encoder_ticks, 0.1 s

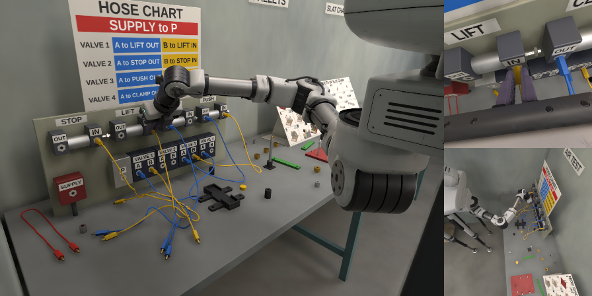R joints 46 100 -82 105 -117 74 64, 875 58 236, 69 -1 -72, -1 -100 0, 11. Torso joints 611. Base. Camera 99 467 504, 69 -63 -36, -67 -74 2
2575,3184,1117,3239,718,2891,2778,11,611,0,0,2048

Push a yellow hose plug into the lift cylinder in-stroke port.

2577,3185,1119,3242,719,2892,2779,27,611,0,0,2048
